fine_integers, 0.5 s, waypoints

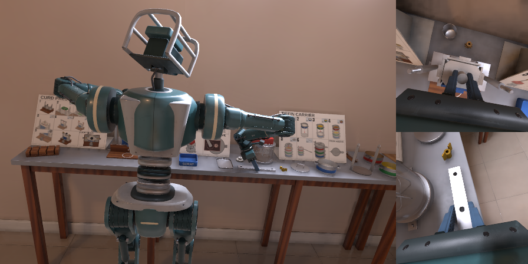R 346 -511 16, -1 -52 -85, -100 2 0, 30. L 500 205 147, 34 1 -94, 1 -100 0, 21. Base. Camera -962 -107 690, 94 -5 -35, -2 -100 8
34574,-51069,1583,18904,-19267,5348,2984,50028,20530,14732,-30903,-116,-5350,2068,0,0,0

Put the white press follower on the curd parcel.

34573,-51066,1593,18900,-19272,5344,2071,49973,20488,13920,-30900,-104,-5354,1085,4,2,0
